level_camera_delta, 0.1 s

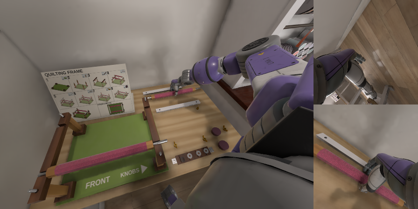R 129 535 577, 0 100 0, -26 0 97, 42, tips 15 17 124, 24 76 126, 6 73 126, -10 40 66. L -10 841 -448, 92 40 -7, 33 -64 69, 96, tips 15 12 123, 21 -106 124, 4 -106 125, -13 -107 122. Base. Head -40 50. Camera 1324, 0 76 65, 100 0 0

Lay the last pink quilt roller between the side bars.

R500507500501500500491t500504500i500494500m500494500r500500500 L500500500500500500500
